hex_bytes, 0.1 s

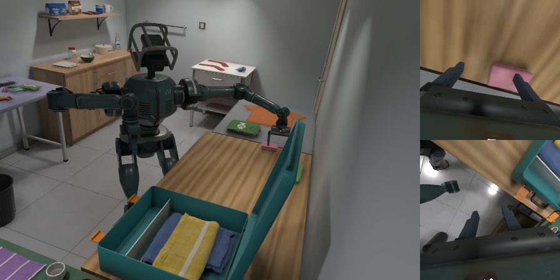R -271 643 1141, 7 99 -10, 44 -12 -89, 50. L 491 820 1651, 5 100 0, -96 5 27, 110. Base. Camera 1646, 4 45 89, 100 -9 0

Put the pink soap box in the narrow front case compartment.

8008008008008008008B07F582B809800800800006800800800
